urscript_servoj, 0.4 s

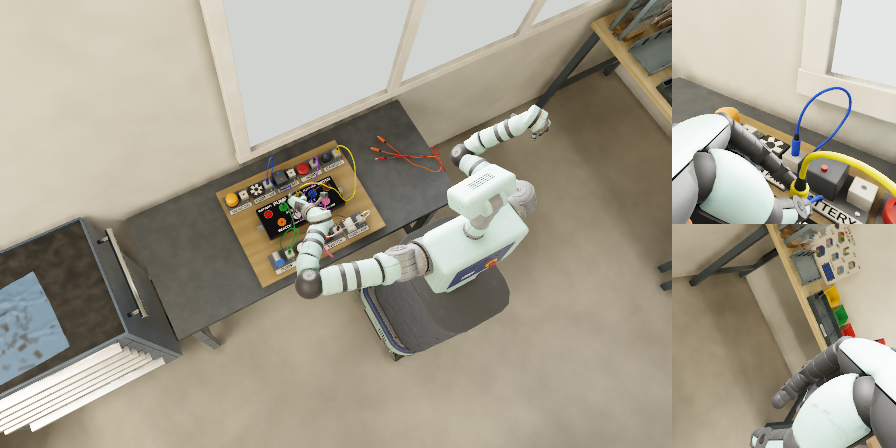R joints 68 5 65 132 -36 -122 8, 270 -519 1059, -25 -4 -97, 17 -99 0, 11, tips 13 23 104, 13 55 105, 5 37 62. L joints 36 95 -54 124 27 -58 172, 506 385 944, 62 -39 -68, -55 -83 -2, 2, tips 12 -29 104, 13 -49 105, 6 -38 52. Torso joints 242. Base. Camera -154 722 2694, 26 -22 -94, -47 -88 7
servoj([1.1951, 0.0795, 1.1385, 2.3113, -0.6301, -2.1251, 0.1466]) # right
rq_move(222) # right
set_thumb([0.013, 0.023, 0.104]) # right
set_index([0.013, 0.055, 0.105]) # right
set_middle([0.005, 0.037, 0.062]) # right
servoj([0.6364, 1.6595, -0.9397, 2.1725, 0.4697, -1.0036, 3.0098]) # left
rq_move(248) # left
set_thumb([0.012, -0.029, 0.104]) # left
set_index([0.013, -0.049, 0.105]) # left
set_middle([0.006, -0.038, 0.052]) # left
set_torso([0.242])
set_base([0.000, 0.000, 0.0000])

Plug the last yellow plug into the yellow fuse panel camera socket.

set_index([0.013, 0.056, 0.105]) # right
servoj([0.6291, 1.6446, -0.9371, 2.1812, 0.4621, -1.0185, 3.0280]) # left
rq_move(255) # left
set_thumb([0.014, -0.038, 0.101]) # left
set_index([0.014, -0.041, 0.102]) # left
set_middle([0.005, -0.038, 0.052]) # left
set_base([0.000, 0.000, 0.0001])
